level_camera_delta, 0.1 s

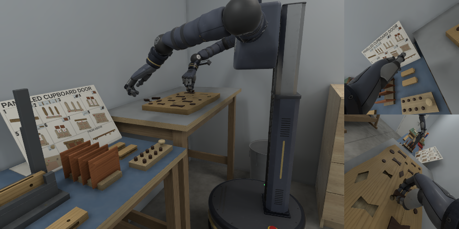R 109 228 1381, -4 100 -6, -51 -7 -86, 8, tips 15 36 124, 23 60 125, 6 58 125, -10 42 56, -22 42 51. L -122 160 864, 0 100 0, 95 0 -30, 0, tips 64 -96 80, 23 -81 105, 5 -84 111, -13 -78 106, -32 -69 91. Base. Camera 1133, -1 27 96, 100 5 0

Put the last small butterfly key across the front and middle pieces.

R512500448499498501492t501511496i500495498m500495498r500500500l500500500 L500500500t499500500i500500500m500500500r500500500l500499501 B500500500
